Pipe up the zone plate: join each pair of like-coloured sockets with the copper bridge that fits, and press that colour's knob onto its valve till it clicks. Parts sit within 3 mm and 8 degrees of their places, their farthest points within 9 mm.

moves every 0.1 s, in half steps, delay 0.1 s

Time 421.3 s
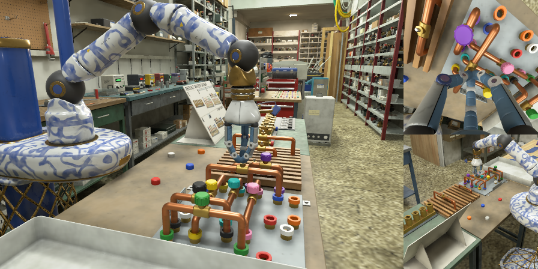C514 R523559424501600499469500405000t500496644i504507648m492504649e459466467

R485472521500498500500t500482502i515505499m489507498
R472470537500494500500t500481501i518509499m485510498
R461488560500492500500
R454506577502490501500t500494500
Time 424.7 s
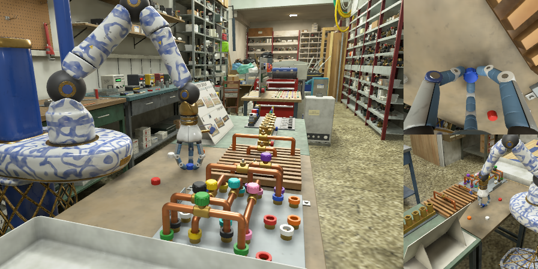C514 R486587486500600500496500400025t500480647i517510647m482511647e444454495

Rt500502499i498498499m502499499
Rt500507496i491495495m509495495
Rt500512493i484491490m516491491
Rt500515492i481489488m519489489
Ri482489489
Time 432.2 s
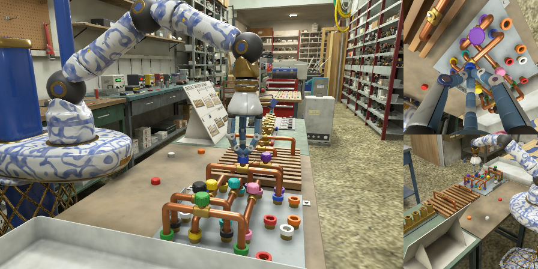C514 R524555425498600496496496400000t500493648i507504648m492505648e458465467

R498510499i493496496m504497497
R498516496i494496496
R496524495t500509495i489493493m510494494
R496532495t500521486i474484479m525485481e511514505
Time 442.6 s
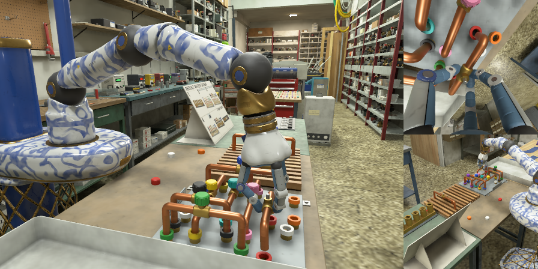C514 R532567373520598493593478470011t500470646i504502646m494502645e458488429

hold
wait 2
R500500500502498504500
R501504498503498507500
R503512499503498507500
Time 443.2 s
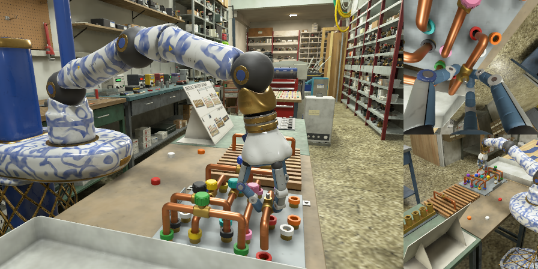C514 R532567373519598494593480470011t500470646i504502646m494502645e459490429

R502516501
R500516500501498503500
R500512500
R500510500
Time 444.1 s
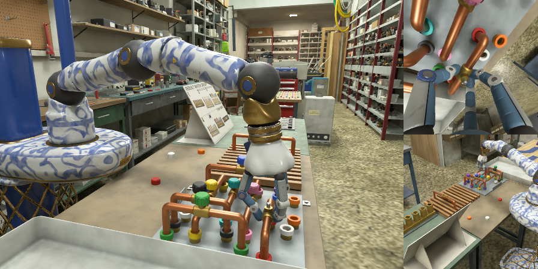C514 R533572373516599495594483471011t500470646i504502646m494502645e460497427

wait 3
R500502500
R500506500t500516494i480489485m519490486
R499508502t500506498i493496496m507496496
R499506502t500499500i501500500m499500500
R497502501t500499500i501500500m499500500
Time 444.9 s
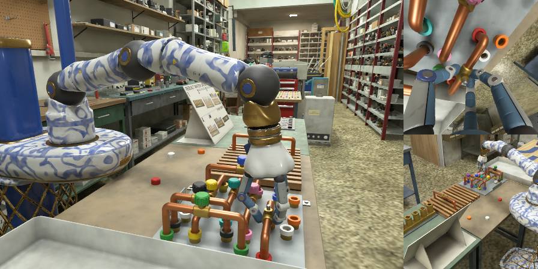C514 R533573373516599495594483471013t500469646i505503647m494503646e460497427

Rt500499500i501501500m499500500
R497500501t500498499i502501499m499501499
R497498501t500494500i506503499m494503499
R497482501t500489500i518509499m482510499
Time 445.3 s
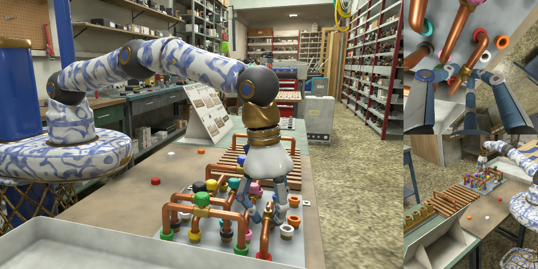C514 R532573373516599495594483471018t500467646i507505647m492505646e460497427

R496466502t500501501i513506500m487507501
R493462503t500506500i508505500m493504501
R493464503499500502500t500509500i501501501m500500501
R494472501498502503500t500506500
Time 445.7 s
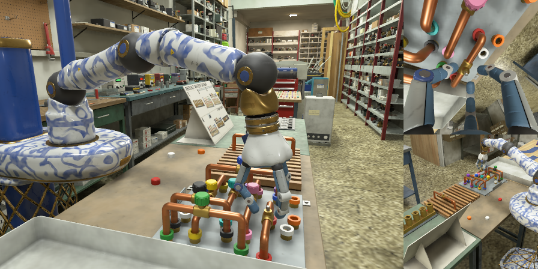C514 R531567373516599495594483472039t500466647i520511646m479512646e459493428

R494478501499502504500t500505500
R493488503499500504500t500504500m501500500
R494496501499500504500t500502500i497499500m502499500
R494502501499500504500t500505500i495497500m504498500
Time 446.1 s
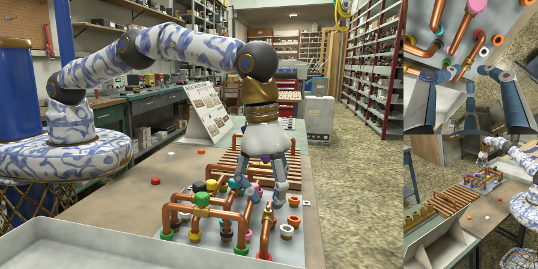C514 R530563374513599494595486471033t500472646i520511647m480511646e459490429

R494506501498500503500i495497500m504498500
R494504501498500503500t500505500i495497500m504498500
R496502502t500505500i495497500m504498500
Rt500505500i495497499m504498500
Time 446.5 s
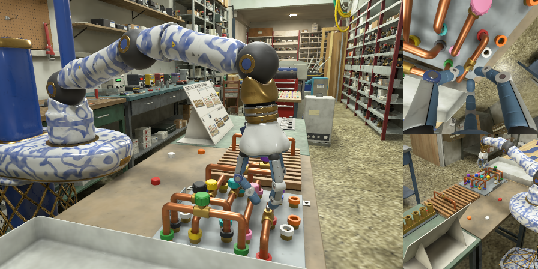C514 R529564374510599493595488471022t500478646i514508647m484509647e459490430

Rt500505500i495497499m504498500
Rt500505500i495497500m504498500
Rt500505500i496498500m504498500
Rt500505500i496498500m505498500
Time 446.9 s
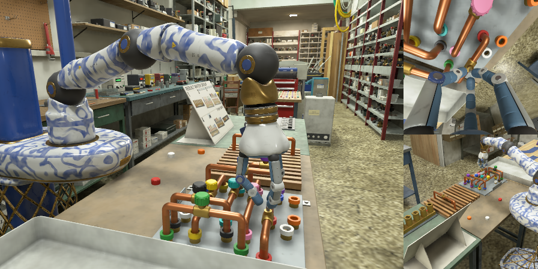C514 R529564374510599493595488471008t500485647i508505647m489506647e459490430

Rt500505500i496497500m505497500
Rt500505500m505497500
Rt500505500m505497499
Rt500505500m504498499
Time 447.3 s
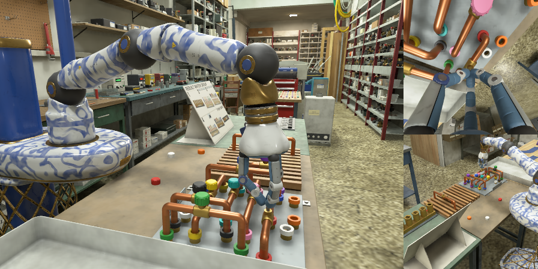C514 R529564374510599493595488471001t500490647i506503648m493504648e459490430

Rt500503499i496499498
R500500500t500505497i492496496m508496496
R502504497
R503508495i493496496
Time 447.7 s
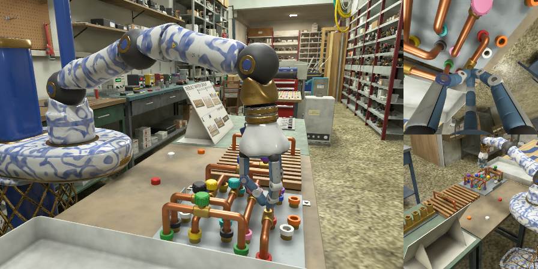C514 R529564374510599493595488471000t500492647i506503648m494504648e459490430

R503510495t500504498
R501512498
R501520498t500513493i482491488m519489487
R501530498t500522486i471484476m529483475
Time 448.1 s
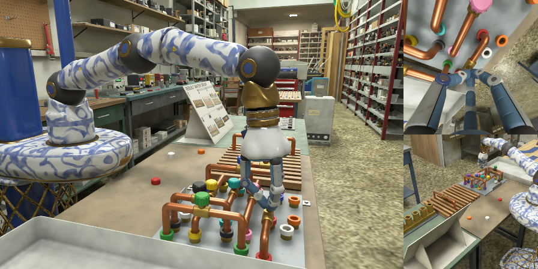C514 R530565374511599493595488471000t500492646i505502647m494503648e460493429

R500534500t500517490i475486481m525486481
R499538504t500513492i479488485m520489485
R496534502t500514492i478488484m521488484
Rt500513493i479488485m521488485
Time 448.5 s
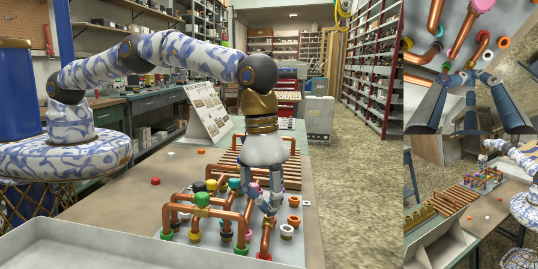C514 R529568374511599492595487471000t500496644i505504647m495504647e460493429

R500530500t500507496i483489489m516489489
Rt500503499i490491494m510492494
R500526500t500501500i492492495m509493495
R498504503502502501500t500496501i498496497m503496496
R492482509500502500500t500485503i509503499m492503498
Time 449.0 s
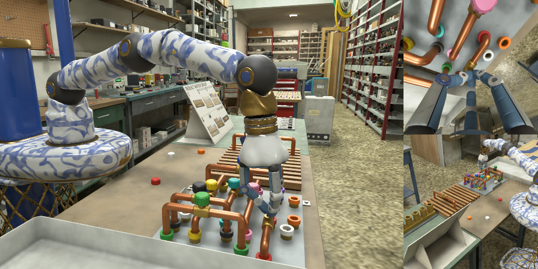C514 R529568374511599492595487471000t500495644i504504647m494505648e460492430

R484468520500504500500t500480502i518508500m484508499
R473458532499508502500t500483502i517509501m484509501
R458464546499514502500t500491500
R447474563499518502500i505503500m495503500
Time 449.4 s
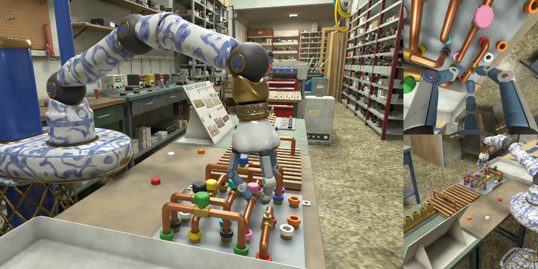C514 R525562379511599491593487467031t500475647i520511647m480512647e458482434

R435482577498522503500t500499500e472410576
R431490581499524504500e471422577
R430500583499524504500
R428506584499524504500
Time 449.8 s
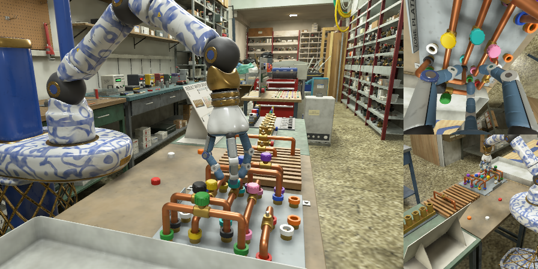C514 R510559397507599488586488451037t500473647i523513647m477513647e450459453

R428510584499524504500
R429512582501524506500
R430512583501524506500
R430514583501524506500
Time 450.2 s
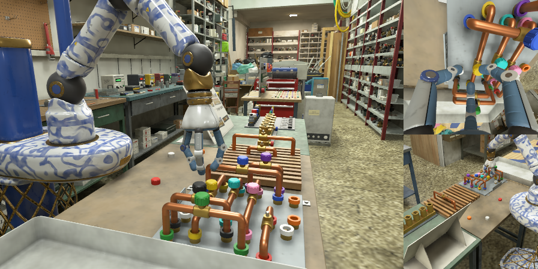C514 R496561413503599486578489438037t500473647i523513647m477513647e444451462

R430516583499524504500
R431520581499524504500
R433524580501524506500
R431528579501524506500
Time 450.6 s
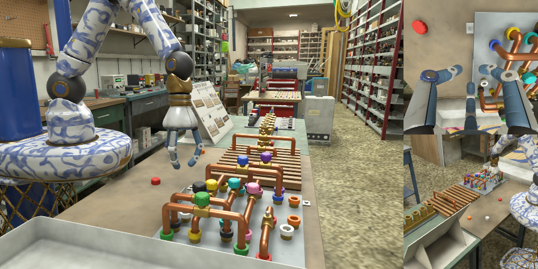C514 R479565433498599485564490424037t500473647i523513647m477513647e434444475

R434532578501522506500
R436538575501522506500
R444540566502520504500
R452538555501516503500
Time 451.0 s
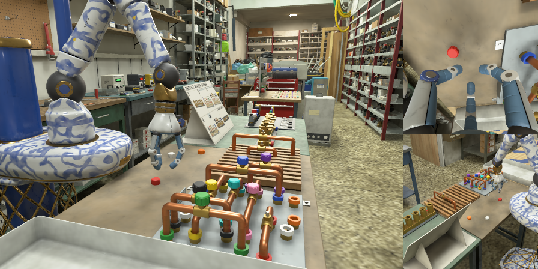C514 R467572447494599486552491415037t500473647i523513647m477513647e431442480

R468528536501510503500
R482518522502506501500
R493510510
hold
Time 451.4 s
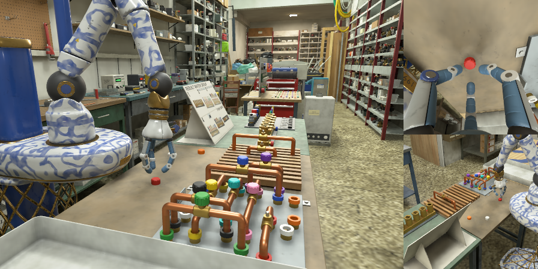C514 R461577454492599487546492412037t500473647i523513647m477513647e432444484

hold
R500498500
hold
hold
hold
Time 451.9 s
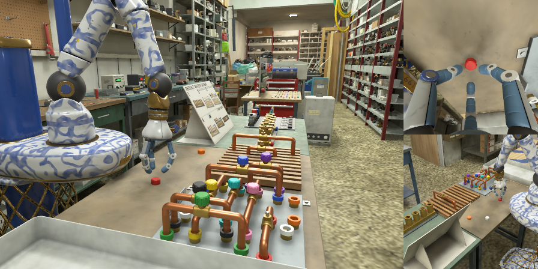C514 R461577454492599487546492412037t500473647i523513647m477513647e432443484

R498510499
R498520499
R501532498
R500538500
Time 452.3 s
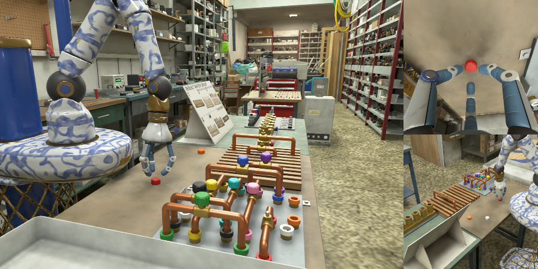C514 R461581454492599487546492412037t500473647i523513647m477513647e436446484

R500530500
R500518500t500503500i497499500m502499500
R500510500500500500500t500505500i495497500m504498500
R500506500t500505500m504498500
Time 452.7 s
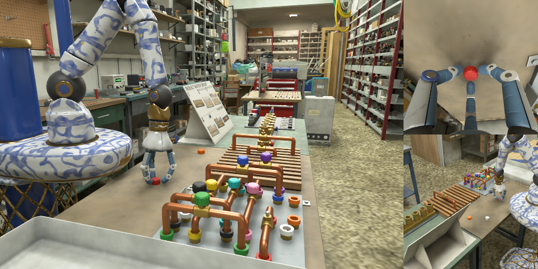C514 R460586454491599487546492412033t500476647i521512647m479513647e441449483

Rt500505500i495497500m504497500
Rt500505500i496497500m504497500
Rt500505500i495497500m504497500
Rt500503498i496498498m504498498
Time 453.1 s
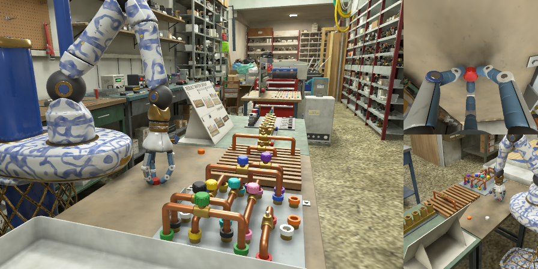C514 R460586454491599487546492412025t500480647i517510647m482510647e441449483

Rt500508496i489494494m511494494
Rt500514493i483490490m517490490
Rt500515493i482489489m519490489
Rm518490490
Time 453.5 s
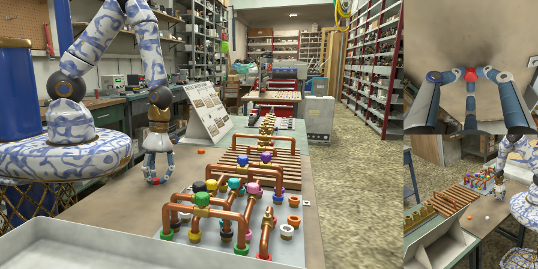C514 R460586454491599487546492412021t500482646i515509646m483510646e441449483

hold
hold
R500490500
R501476498
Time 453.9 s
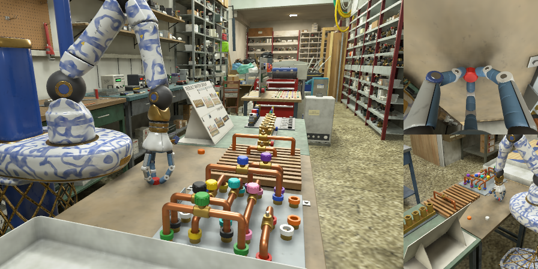C514 R460586454491599487546492412021t500482646i515509646m483510646e441449483

R502462497t500510496i488493494m512493494
R506452492500496500500
R516440480500490500500t500511495i487492493m513492493
R528432466500484500500t500512494i485491491m515492492e456476494
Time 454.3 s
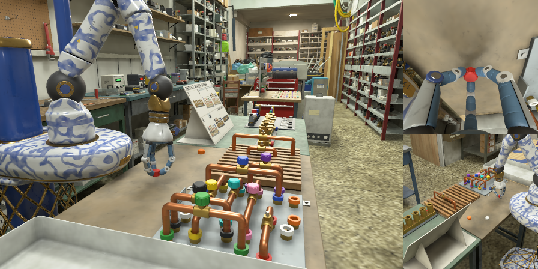C514 R462577453492599487548492413022t500481646i516509646m483510646e434445484

R542436449499478502500t500514493i483490490m517491491e473486486
R553446437497472501500i482490490m518490491e494496477
R564458425498466499500t500514493m517490490
R568470423500464500500
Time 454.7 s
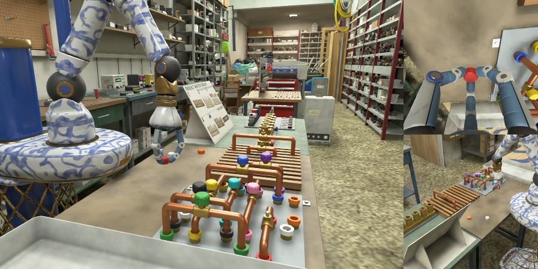C514 R473564439495599485566492425021t500482646i515509646m483510646e429441478

R569480421500462500500
R569486421498462499500
R567488420498462499500
R567488420498462499500
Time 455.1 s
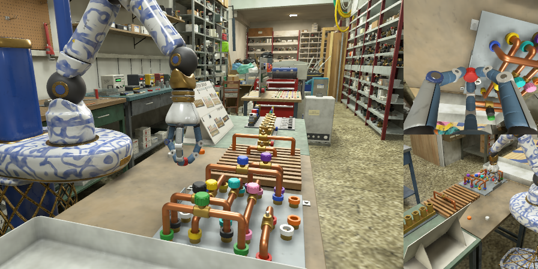C514 R488560422498599485584493446021t500482646i515509646m483509646e438446469

R570490420498464499500
R570490420498464499500
R569492421499462497500
R566494422499462497500
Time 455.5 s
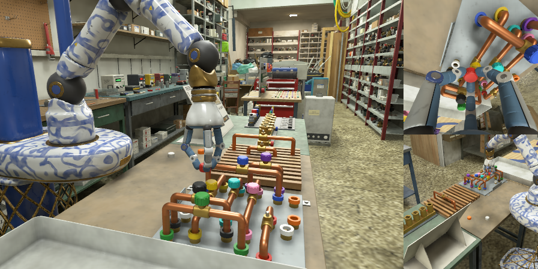C514 R503559405502599485596493471021t500482646i515509646m483509646e446454458

R567496420499462497500
R569500421498462499500
R569504421498464499500
R570508424499464497500
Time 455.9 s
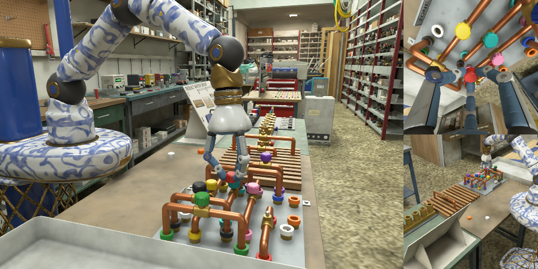C514 R517559388506599487600494499021t500482646i515509646m483509646e453467444

R563512430499466497500i483489490
R554514440498472496500
R538512458497480498500
R524510475498488499500
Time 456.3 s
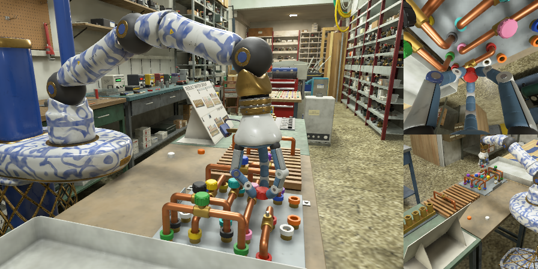C514 R529561375510599488598493520021t500482646i515509646m483509646e458485432

R511506488
hold
hold
hold
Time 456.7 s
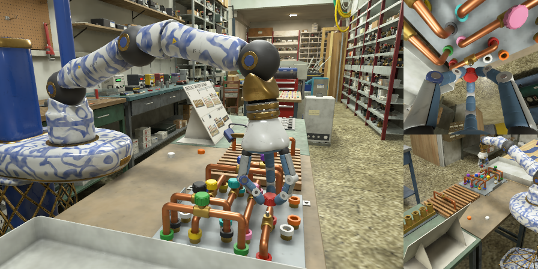C514 R530562374510599488597493522021t500482646i515509646m483509646e459489430

hold
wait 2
R499506502501498496500
R496514502502498494500
R493518503502500494500
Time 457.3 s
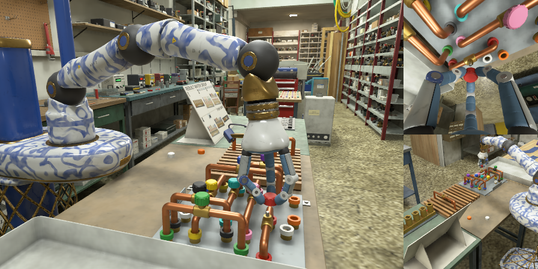C514 R530563374512599489597491522021t500482646i515509646m483510646e458486430

R496520502
R499520502
R500516500
R501512498
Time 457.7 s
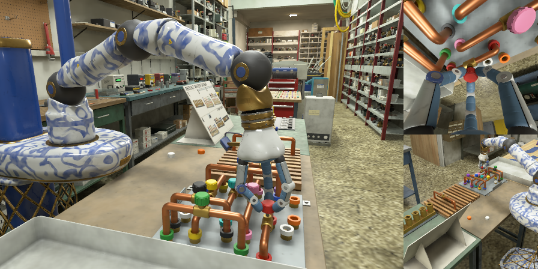C514 R529567374514598489597489522021t500482646i515509646m483510646e458485430

R501508498
R502504501
hold
R500500500t500510496i488492494m512494495
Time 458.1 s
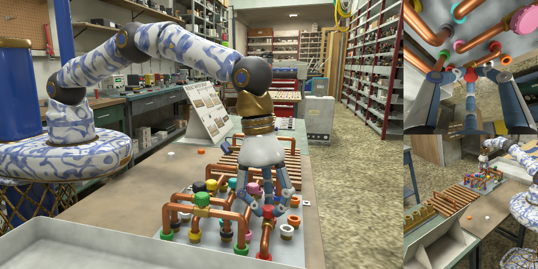C514 R529569374514598489597489522021t500482646i515509646m483509646e458487430

hold
Rt500507497i491494495m509495496
Rt500503499i497498499m503498499
Rt500499500i500501500m500500499
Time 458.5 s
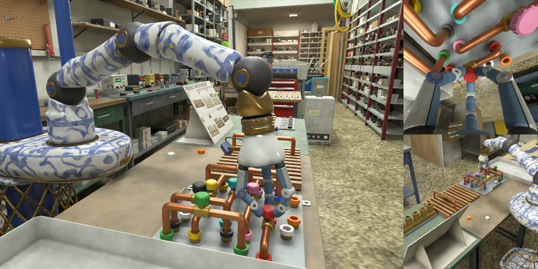C514 R529569374514598489597489522022t500481646i516509646m483510646e458487430

Ri501500500m499500500
Rt500498499i501501499m499500499
Rt500498500i502501500m499501500
Rt500495500i505503500m496502500
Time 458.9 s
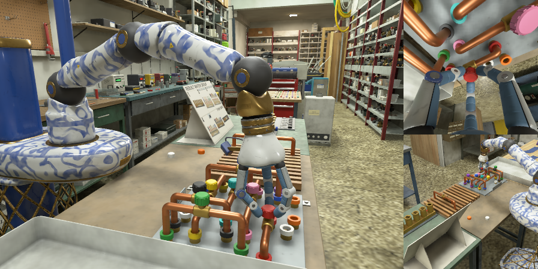C514 R529569374514598489597489522026t500479646i517510646m481511646e458487430

Rm496503500
Ri504502500m497502500
Rt500498500
R498496499t500502500i498499500m502499500
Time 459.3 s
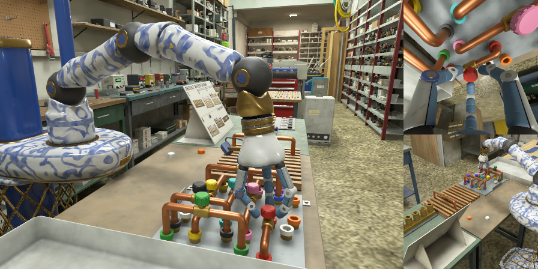C514 R529569374514598489597489522035t500475646i522513646m478513646e458487430

R497482501t500504500i496498500m503498500
R496470502
R500472500t500504500i496498500m503498500
R505484496t500504500i496498500m503498500
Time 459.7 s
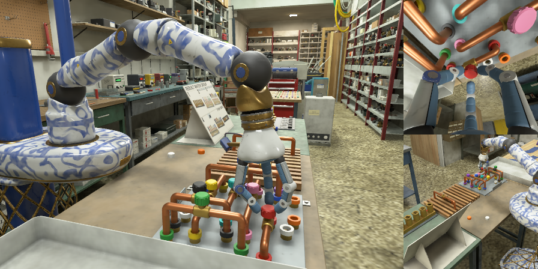C514 R529565374514598489597488522029t500478646i519511646m480511646e457484431

R503494495t500504500i496498500m503498500
R501498498t500504500i496498500m503498500
Rt500504500i496497500m503498500
Rt500504500i496497500m503498500
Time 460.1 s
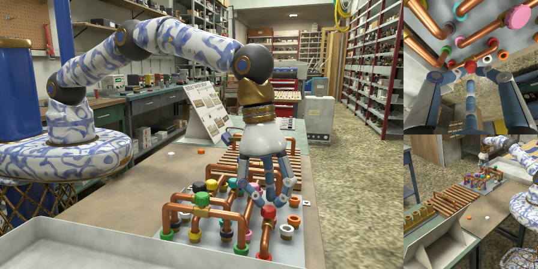C514 R530563374514598489597489522021t500482646i515509646m483510646e457485430

Rt500504500i496497500m504498500
Rt500504500i496498500
Rt500504500i496498500m504498500
Rt500504500i495498500m504498500
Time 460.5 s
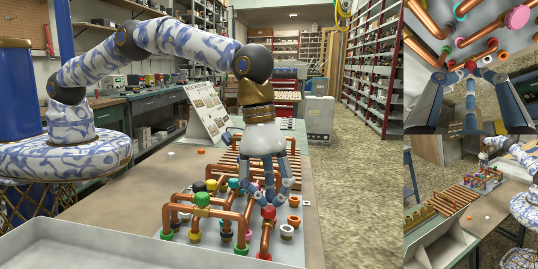C514 R530564374514598489597489522009t500488646i510506647m487507646e458485430

Rt500504500i495497500m504498500
Rt500504500i495497500m504498500
Rt500504500m504498500
R501502498t500504500m504498500
